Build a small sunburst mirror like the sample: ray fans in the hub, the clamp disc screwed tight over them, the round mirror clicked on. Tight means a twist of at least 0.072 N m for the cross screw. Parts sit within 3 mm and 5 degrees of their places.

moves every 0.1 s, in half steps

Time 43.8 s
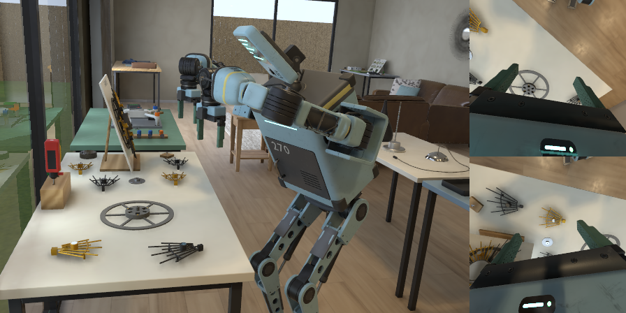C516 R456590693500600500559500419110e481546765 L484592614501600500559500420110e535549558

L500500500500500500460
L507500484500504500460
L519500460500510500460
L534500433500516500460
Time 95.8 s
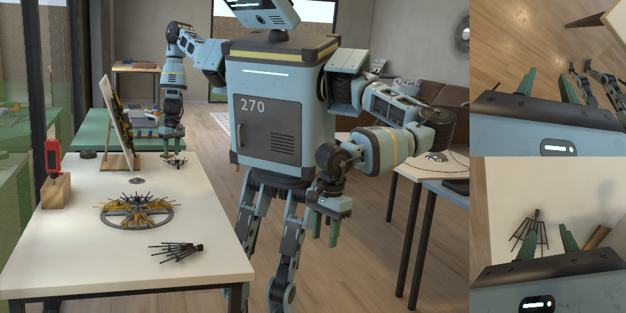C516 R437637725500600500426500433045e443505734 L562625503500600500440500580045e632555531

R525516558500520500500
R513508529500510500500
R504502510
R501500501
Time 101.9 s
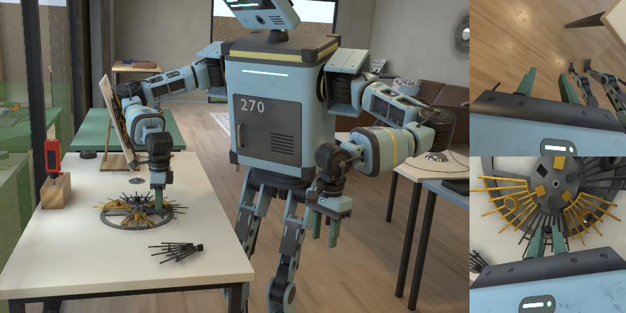C516 R445643583500600501491499600019e409561647 L562625503500600500440500580045e632555531

R500510500
R500510500
R500510500
R500508500500502500500
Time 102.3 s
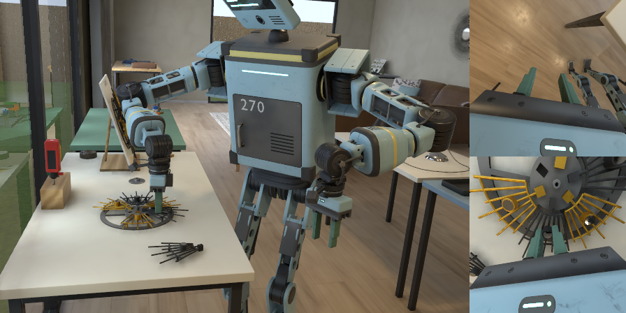C516 R445645583500600501491499600019e410563646 L562625503500600500440500580045e632555531

R500506500
R500504500
hold
hold
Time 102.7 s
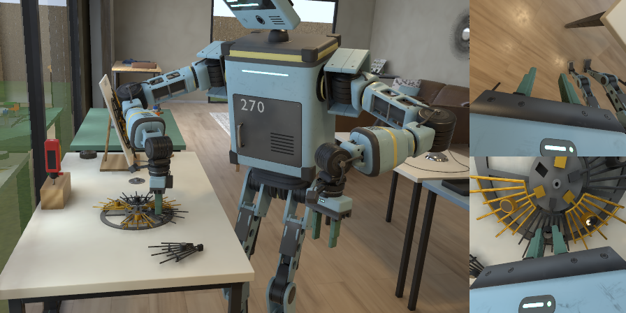C516 R445646583500600501492499600019e410563646 L562625503500600500440500580045e632555531

R500500500500500500527
hold
hold
hold
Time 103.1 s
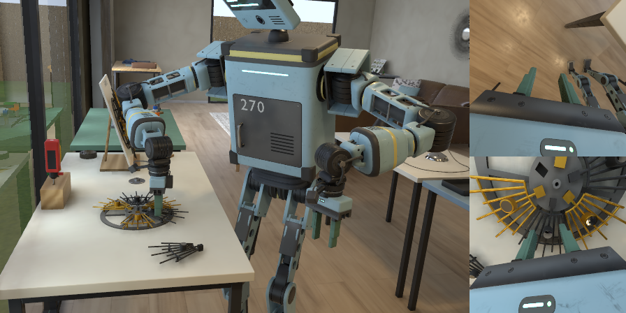C516 R445646583500600501492499600046e410563646 L562625503500600500440500580045e632555531

hold
hold
R501474499500496500500
R504448493500488500500
R515442464500470500500
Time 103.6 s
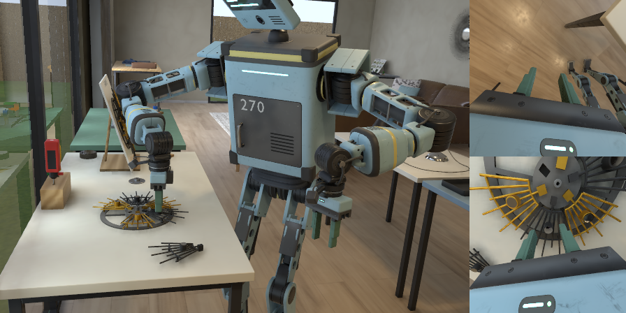C516 R445641583500600500488500599046e409561646 L562625503500600500440500580045e632555531

R530454437500450500500
R538470420500438500500e528482419
R538488417500434500500
R535498420500434500500
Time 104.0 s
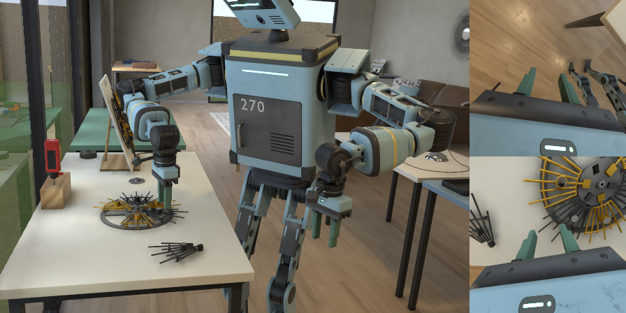C516 R452634567500600501448499585046e415557631 L562625503500600500440500580045e632555531

R535506426500434500500
R534506427500434500500
R534508427499432499500
R535508423499432499500
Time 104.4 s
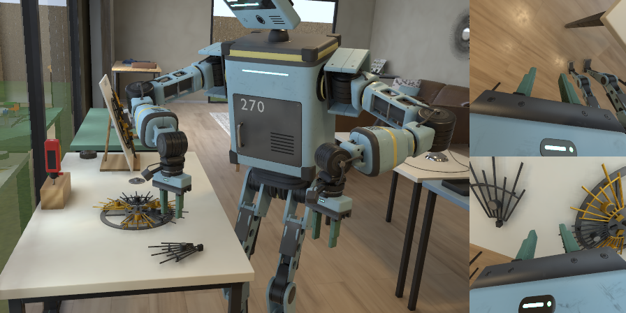C516 R460635551500600501413499549046e425558616 L562625503500600500440500580045e632555531

R537508422497434500500
R537510419497436500500
R537510419500440500500
R533508429500452500500
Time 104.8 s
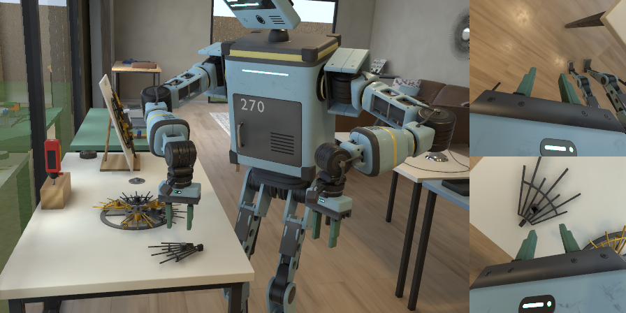C516 R468637533500600502400500503046e442559602 L562625503500600500440500580045e632555531

R524506446497468500500
R512504473497484500500
R503502491
hold
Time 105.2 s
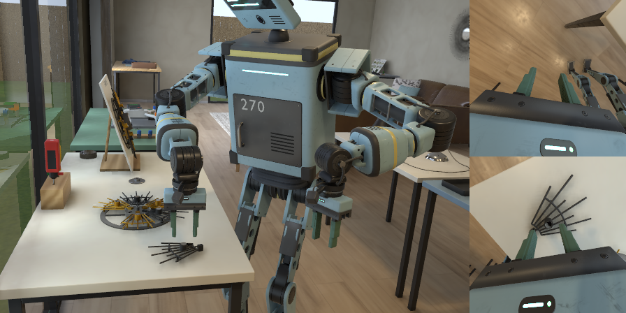C516 R472638526500600501401500488046e451560597 L562625503500600500440500580045e632555531

hold
R499516499
R497532497
R499538499
